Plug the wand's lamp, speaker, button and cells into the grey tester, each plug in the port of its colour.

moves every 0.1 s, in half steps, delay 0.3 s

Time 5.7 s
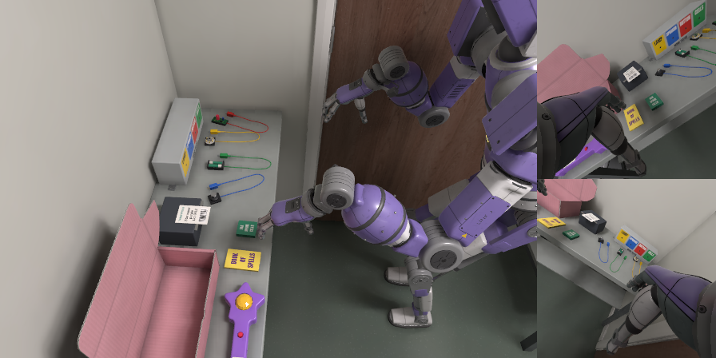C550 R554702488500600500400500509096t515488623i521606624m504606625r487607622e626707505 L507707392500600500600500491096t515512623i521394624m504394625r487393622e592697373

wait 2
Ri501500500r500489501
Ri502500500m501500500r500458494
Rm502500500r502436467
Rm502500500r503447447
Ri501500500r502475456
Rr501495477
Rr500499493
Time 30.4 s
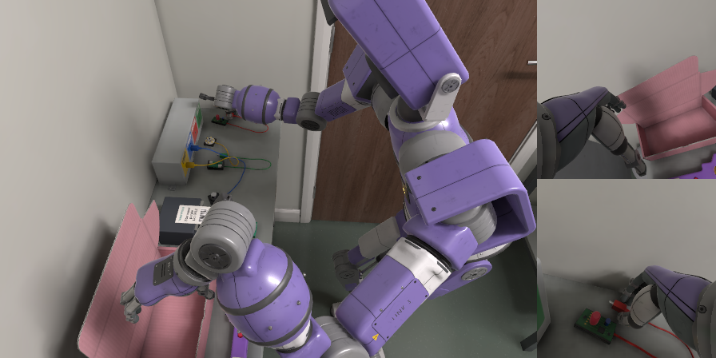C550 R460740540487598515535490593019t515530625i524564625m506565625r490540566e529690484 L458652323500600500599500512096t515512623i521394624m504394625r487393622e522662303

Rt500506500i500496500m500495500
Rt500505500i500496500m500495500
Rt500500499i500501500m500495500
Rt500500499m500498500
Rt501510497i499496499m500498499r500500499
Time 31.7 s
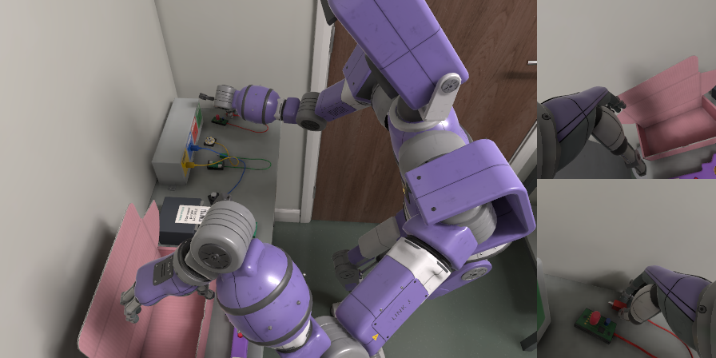C550 R460738540487598515535490593007t515537624i524560625m507558625r490540562e529690484 L458652323500600500599500512096t515512623i521394624m504394625r487393622e522662303

R476482422494488499500t502519493i498489497m500491496r500501497e498510480
R473496413494486499500t503520492i498489496
R474498412493486500500r500501498
R475500414495488501500
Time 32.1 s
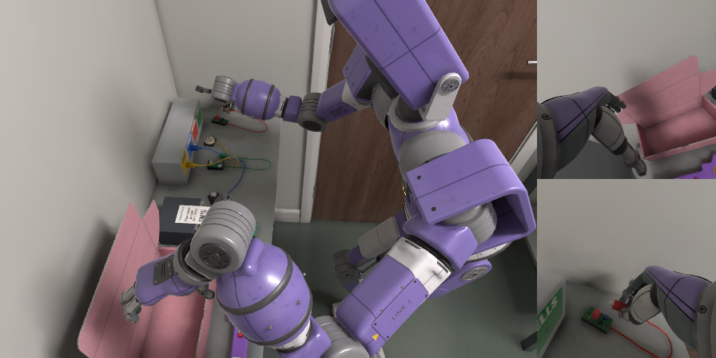C550 R457728529486598511529493596007t515537624i524560626m506558625r490541559e530692482 L458652323500600500599500512096t515512623i521394624m504394625r487393622e522662303

R471500417495488501500i499489496m499491496r500502499
R471500437496488500500
R473500462496490500500
R484500484
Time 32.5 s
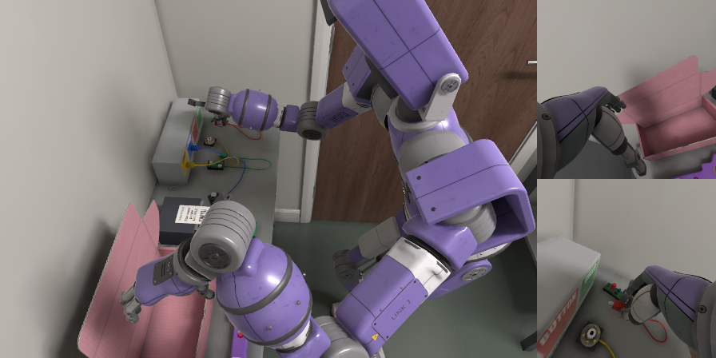C550 R450727508484599505518498598007t515537624i523560625m507558625r490542556e528695474 L458652323500600500599500512096t515512623i521394624m504394625r487393622e522662303

R494500494497498501500
hold
hold
R486502501500506500500
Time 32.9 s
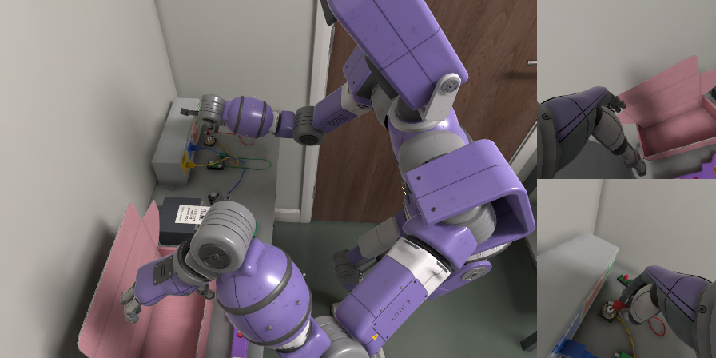C550 R447727503484599502514500599007t515537624i524560625m507558625r490543556e525694472 L458652323500600500599500512096t515512623i521394624m504394625r487393622e522662303

R469502501500510500500
R468500500500508500500
R476500502
R481500501
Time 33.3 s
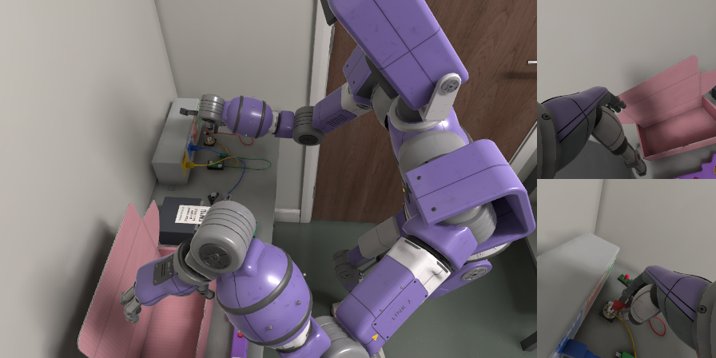C550 R444728503484599502516501599007t515537624i524560625m507558625r490543556e521692471 L458652323500600500599500512096t515512623i521394624m504394625r487393622e522662303

R484498500
R487498499
R485498498
R483498497
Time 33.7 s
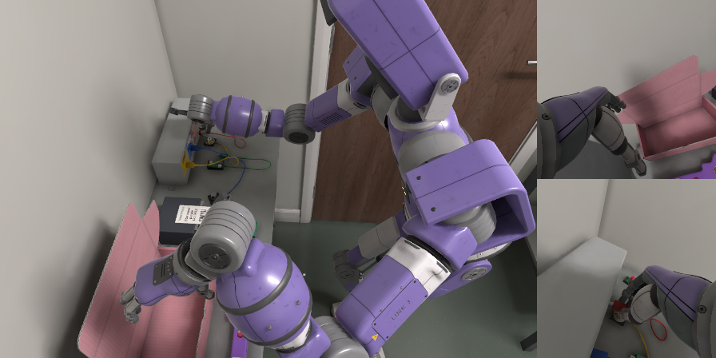C550 R439728503485599502519501598007t515537624i524560625m507558625r490543556e517689469 L458652323500600500599500512096t515512623i521394624m504394625r487393622e522662303

R482496495
R480496495
R480496495
hold
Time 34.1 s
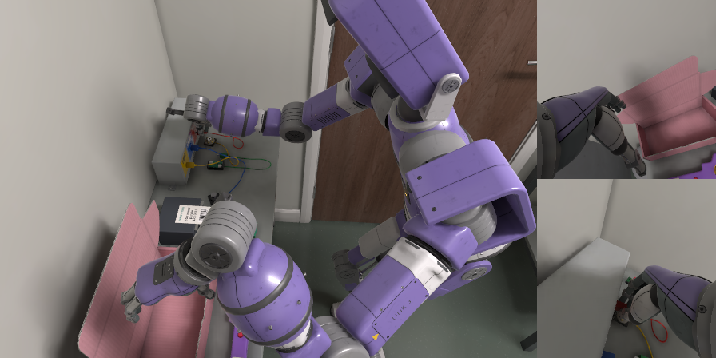C550 R437727503485599503519500598007t515537624i524560626m506558625r490543556e514687469 L458652323500600500599500512096t515512623i521394624m504394625r487393622e522662303

hold
R492496498
R497498501
R497498501
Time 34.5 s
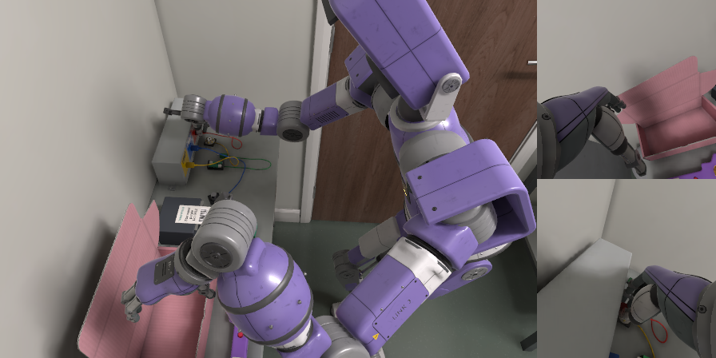C550 R436728503486599503520500598007t514538624i524560626m506558625r490543556e513686468 L458651323500600500599500512096t515512623i521394624m504394625r487393622e522662303

hold
hold
R497498498t503517494i498490497m500492496r500500501
R498498499t502507497i499496498m500497498r500498504
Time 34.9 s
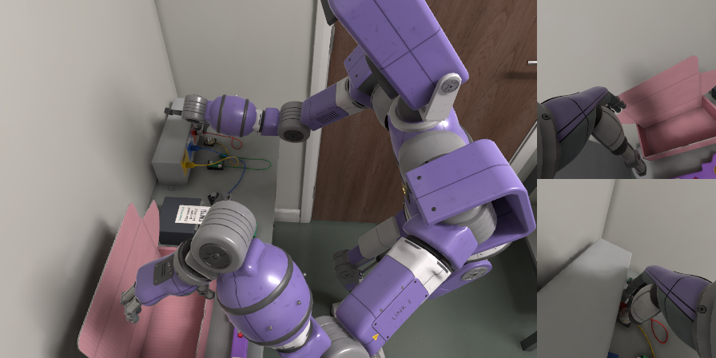C550 R437728503485599503519500598007t514538624i524560626m506558625r490543556e514687469 L458652323500600500599500512096t515512623i521394624m504394625r487393622e522662303

R502496501t501496500i499501500m500503500r500499506
R507490500t501492500i500503500m500506500r500498508
R519480495502498501500t501492500i500503500m500506500r500498507
R534474489504494500500m500504500r500499504
R556480474508488498500t500498500m500501500e556536516
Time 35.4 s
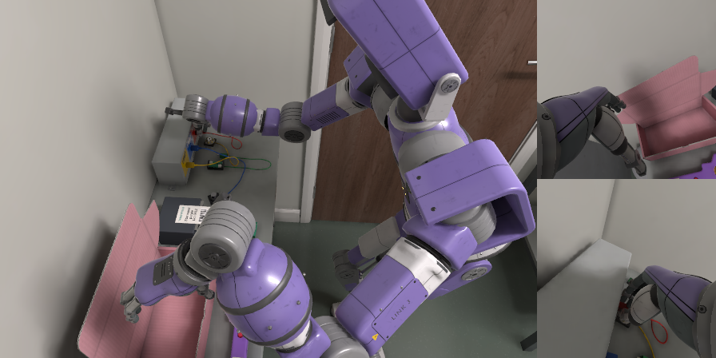C550 R437727503484599503519500598012t515534624i524562626m506561625r490542562e515688469 L457652323500600500599500512096t515512623i521394624m504394625r487393622e522662303

R575490458511484497500r500500501e575544513
R584506449511482497500e586546507
R580516449508484498500e584540502
R565526459508486498500e572530502
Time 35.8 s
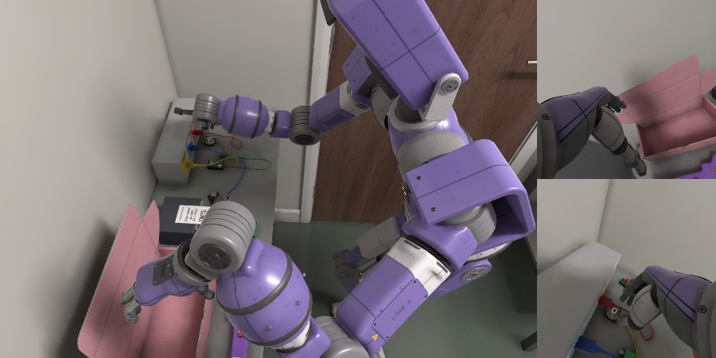C550 R450722497484598508509494599020t515529624i524564625m506564625r490540566e527695471 L458652323500600500599500512096t515512623i521394624m504394625r487393622e522662303

R544530472508488498500
R524522486505492499500
hold
hold
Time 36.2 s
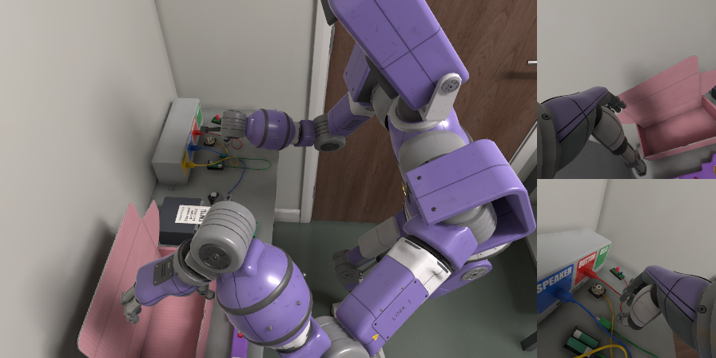C550 R462727490484598512500488599020t515529624i524564625m506564625r490540566e542702472 L458652323500600500599500512096t515512623i521394624m504394625r487393622e522662303

hold
hold
R485502505496502500500
R470508508490506501500
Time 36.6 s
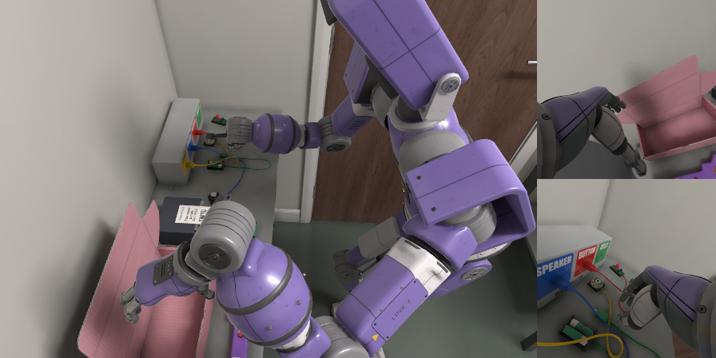C550 R463728489484598512498487599020t515529624i524564625m506564625r490540566e544702472 L458652323500600500599500512096t515512623i521394624m504394625r487393622e522662303

R463512509487508502500
R461516508487508502500
R463522504489506503500
R466526499489506503500
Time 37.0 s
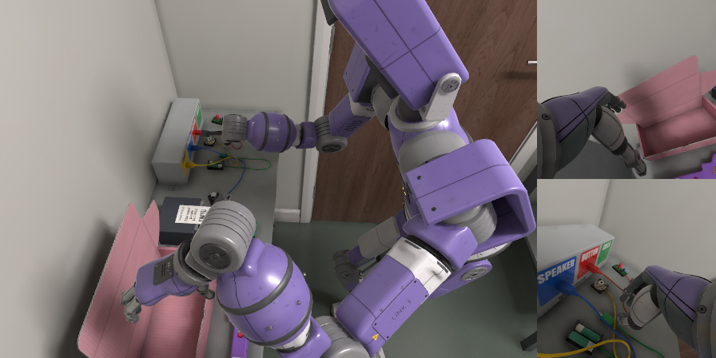C550 R458730490484598507502493600020t515529624i524564625m506564625r490540566e539701470 L458652323500600500599500512096t515512623i521394624m504394625r487393622e522662303

R475526491
R486526485
R498526487
R509524496
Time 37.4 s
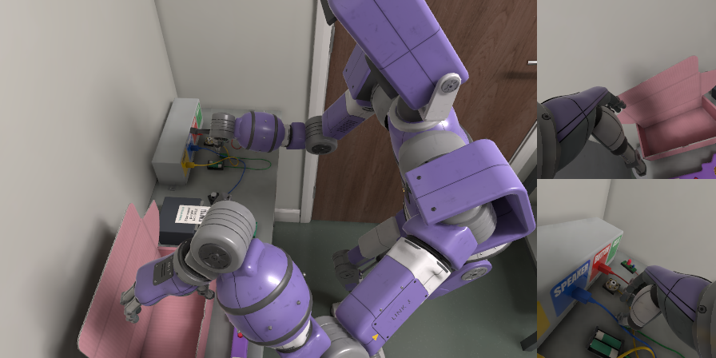C550 R450736489483599501506500600020t515529624i524564625m506564625r490540566e532700467 L458652323500600500599500512096t515512623i521394624m504394625r487393622e522662303

R523516500
R532504497
R537500496t499501501
R537500496e533510510
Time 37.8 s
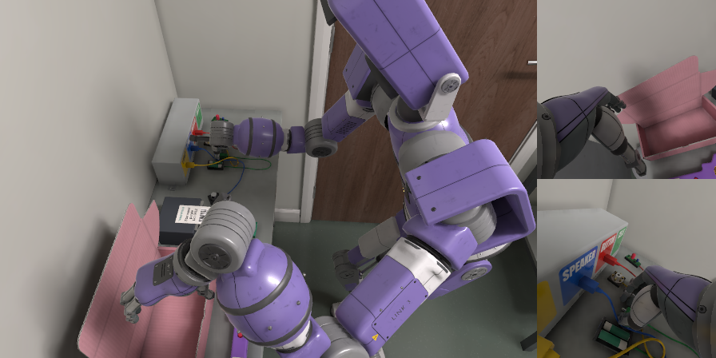C550 R452740488483599501506500600020t515529624i524564625m506564625r490540566e535701466 L458652323500600500599500512096t515512623i521394624m504394625r487393622e522662303

R532500496e529506510
R523498497
R503498502
R486500504
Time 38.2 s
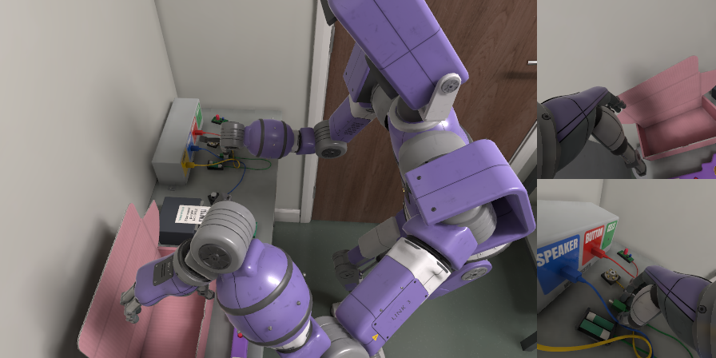C550 R460740487483598501506500600019t515530625i524564625m506564625r490540566e542703467 L458652323500600500599500512096t515512623i521394624m504394625r487393622e522662303

R482500503t500499499
R487504502
hold
hold
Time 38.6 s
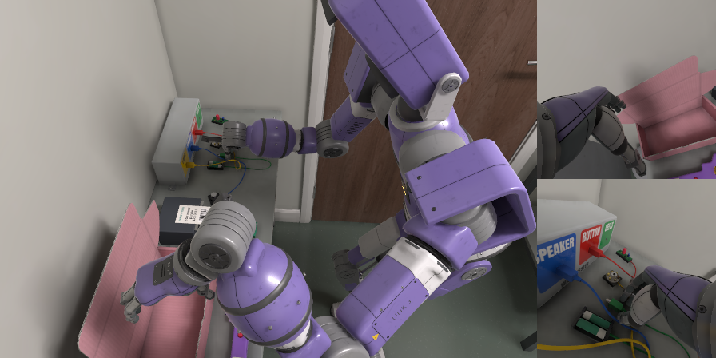C550 R459739488483599501506500600019t515530625i524564625m506564625r490540566e541703467 L458652323500600500599500512096t515512623i521394624m504394625r487393622e522662303

hold
Rt500502501i500497500m500498501
Rt500504500i500495500m500496500
Ri500495500m500495500
Rt500506500i500494500m500495500
Rt501500500i500496500m500495500
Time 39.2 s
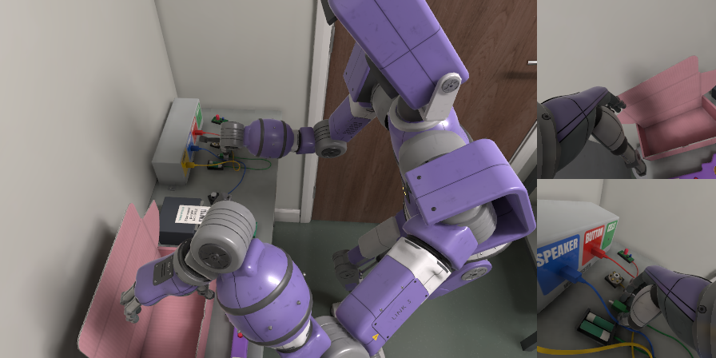C550 R458740488483599501506500600017t515531625i524562626m506563625r490540566e540703467 L458652323500600500599500512096t515512623i521394624m504394625r487393622e522662303

Ri500499499m500495500
Ri499500499m500495500
Rm500495500
Rm500495500
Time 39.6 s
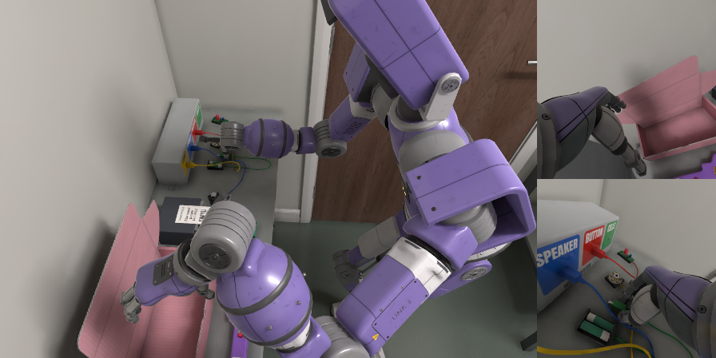C550 R458740488483599501506500600011t514532625i524559626m506557625r490540566e540703467 L458652323500600500599500512096t515512623i521394624m504394625r487393622e522662303

Rt500502500m500499500
Rt500510498i499496499m499497498r500500499
Rt501518495i499492498m499494496r500500497
R500500500t502522492i499490497m499491495
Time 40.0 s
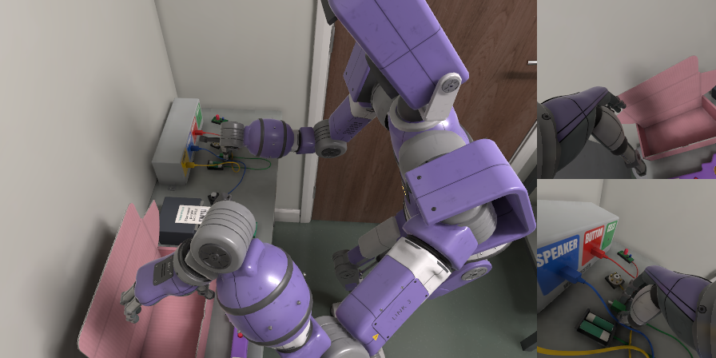C550 R458740488483599501506500600010t516530625i524559625m507553626r490540566e540703467 L458652323500600500599500512096t515512623i521394624m504394625r487393622e522662303

R500486500t502521492r500500497
R499466502r500500497
R497438510500502500500m499490495
R494424522500504500500i498490496r500500497
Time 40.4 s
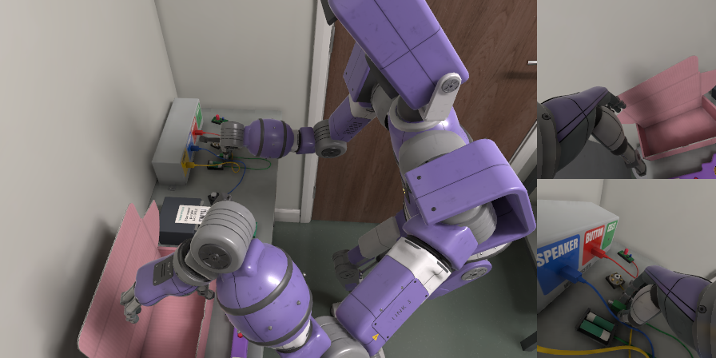C550 R458739488483599501506500600007t516534624i524558625m506553625r490540563e540703467 L458652323500600500599500512096t515512623i521394624m504394625r487393622e522662303

R488440549500504500500
R482468575t501520493r500501497e477476540
R481488590499504497500e479474545
R479496596
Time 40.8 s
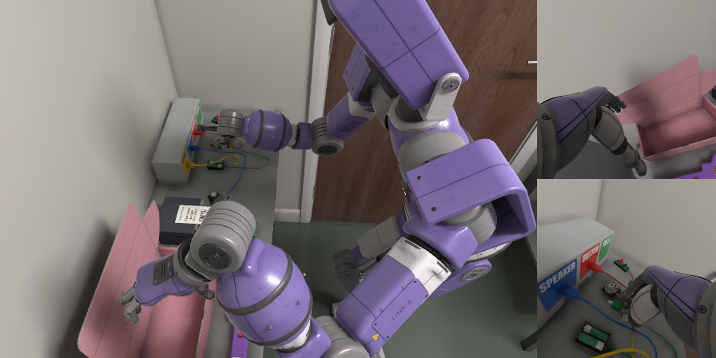C550 R457726491483598501508500600006t516534624i524558625m506553625r490540560e536700471 L458652323500600500599500512096t515512623i521394624m504394625r487393622e522662303

R476502595500504500500r500501498
R475508585502504501500
R476518562
R481522533500502500500r500501499
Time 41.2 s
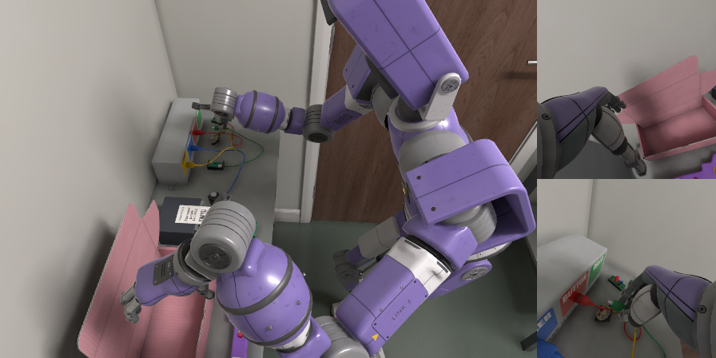C550 R453724511484599501510501599007t515534624i524557625m506553625r490541558e531694479 L458652323500600500599500512096t515512623i521394624m504394625r487393622e522662303

R489514512
hold
R500502500
hold
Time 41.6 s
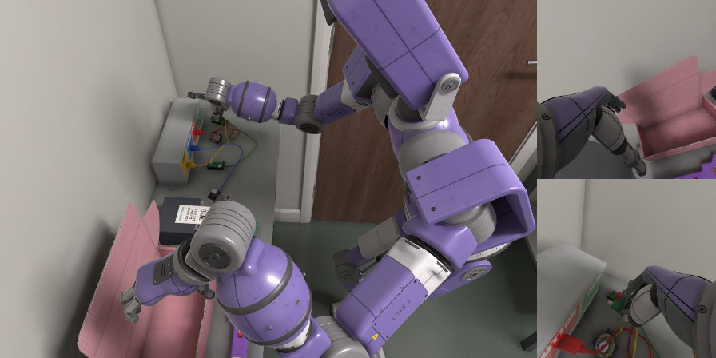C550 R448728522484599501512501599007t515534624i524557625m506553625r490543556e527691481 L458652323500600500599500512096t515512623i521394624m504394625r487393622e522662303

hold
R485500503500490500500
R470500504500482500500
R468498503500486500500
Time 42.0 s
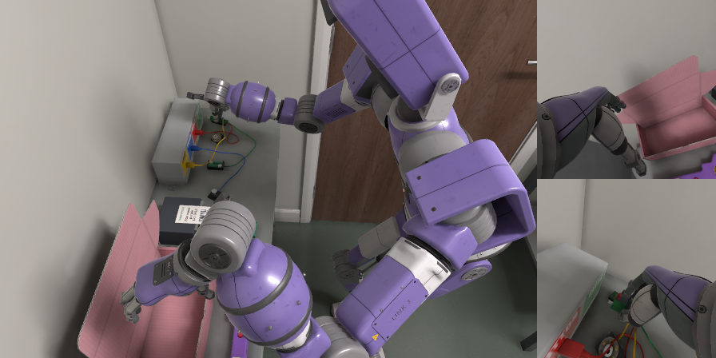C550 R448728522484599501512501599007t515534624i524557625m506553625r490543556e527691481 L458652323500600500599500512096t515512623i521394624m504394625r487393622e522662303

R474498501
R480500502
R486500501
R485500498
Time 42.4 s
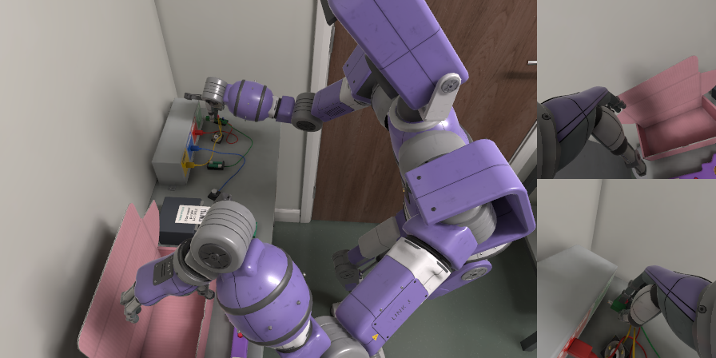C550 R442728523484599500503501600007t515534624i524557625m506553625r490543556e523688481 L458652323500600500599500512096t515512623i521394624m504394625r487393622e522662303

R483498497
R481496496
R479496493
R477498492
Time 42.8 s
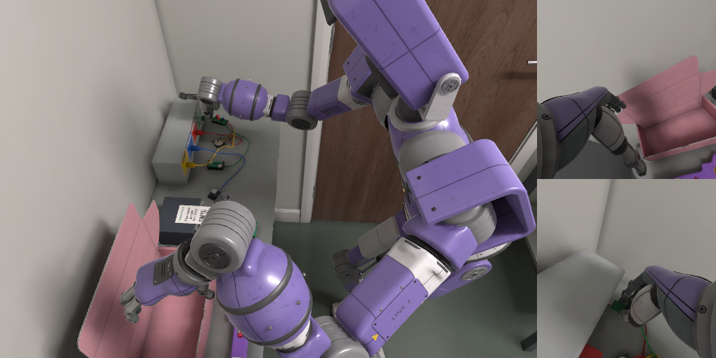C550 R440728523485599500504501600006t514534624i524557625m506553625r490543556e520686481 L458652323500600500599500512096t515512623i521394624m504394625r487393622e522662303

R476496493
R481496494
hold
R490498497
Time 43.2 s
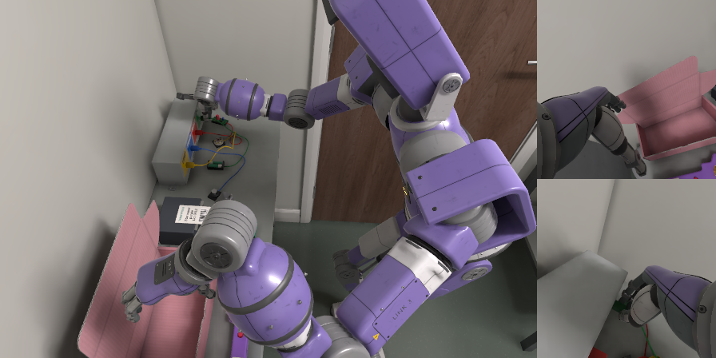C550 R438727523485599500504500600007t514534624i524558625m506553625r490543556e518685480 L458651323500600500599500512096t515512623i521394624m504394625r487393622e522662303

R496500500
R497500498
R497500498
hold
